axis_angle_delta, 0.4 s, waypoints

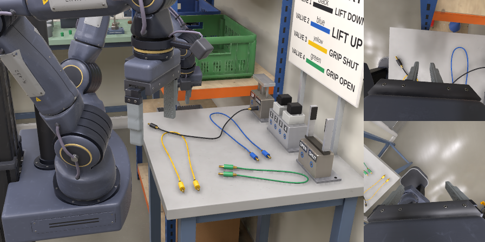R 182 -431 330, 0 0 -100, -60 -80 0, 110. L 381 249 92, 1 33 -94, 100 -1 1, 29. Base. Camera 66 -1150 663, 20 89 -41, 98 -22 1

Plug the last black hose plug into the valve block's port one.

right position: 0.0 0.0 0.0; rotation: 0.15 -0.99 0.02 0.1
left position: -8.2 -0.4 -2.1; rotation: -0.01 0.02 1.00 30.0
base: 0.0 0.0 0.0
